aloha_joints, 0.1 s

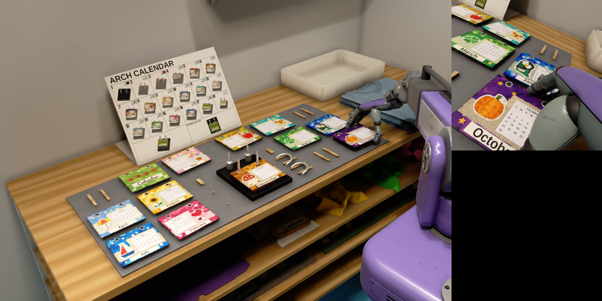R joints 50 78 191 45 -71 -56, 589 -420 34, 3 36 -93, 100 0 4, 93, tips 17 -12 121, 21 100 120, 4 108 122, -13 106 118, -28 99 100. Torso joints 687. Base. Camera -208 730 785, 69 -51 -51, -62 -78 -6
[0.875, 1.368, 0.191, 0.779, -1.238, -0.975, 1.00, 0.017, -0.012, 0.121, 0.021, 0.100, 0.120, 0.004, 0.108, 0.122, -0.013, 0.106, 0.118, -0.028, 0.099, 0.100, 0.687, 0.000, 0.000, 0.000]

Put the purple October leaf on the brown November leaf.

[0.832, 1.394, 0.163, 0.770, -1.231, -0.927, 0.92, 0.013, -0.007, 0.121, 0.021, 0.100, 0.120, 0.004, 0.103, 0.122, -0.012, 0.099, 0.120, -0.028, 0.099, 0.100, 0.687, 0.000, 0.000, 0.000]
